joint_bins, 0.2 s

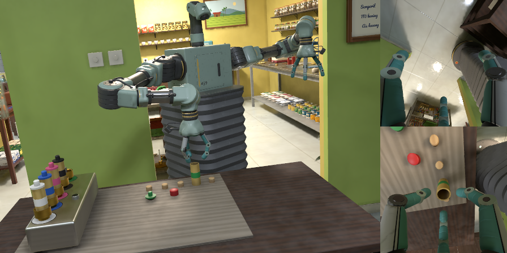R joints 73 67 -89 134 -136 102 107, 335 -296 124, -1 0 -100, -34 94 0, 58, tips 0 -37 146, 32 18 146, -32 18 146. L joints 114 87 -88 124 -131 144 -75, 305 440 337, 0 0 -100, 53 -85 0, 142, tips 0 82 147, 71 -41 147, -71 -41 147. Torso joints 423. Base. Camera 1424 -1038 561, -80 55 -23, 58 81 -10

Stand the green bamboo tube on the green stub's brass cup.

127 127 128 127 127 128 128 106 128 128 128 128 128 128 128 128 128 128 128 128 128 128 128 128 255 128 128 128 128 128 128 128 128 128 128 128 128 128
